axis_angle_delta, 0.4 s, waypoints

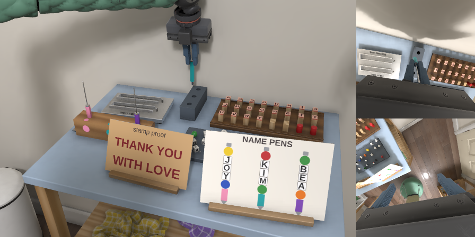R 718 -257 327, 0 0 -100, 0 -100 0, 110. L 970 288 145, 21 4 -98, 22 -97 0, 10. Camera 154 -184 553, 71 46 -54, 52 -85 -3

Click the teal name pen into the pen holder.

right position: 0.0 0.1 0.0; rotation: -0.83 -0.24 -0.51 0.1
left position: -14.9 5.9 1.0; rotation: -0.90 0.39 -0.17 0.2; gripper: 0.0
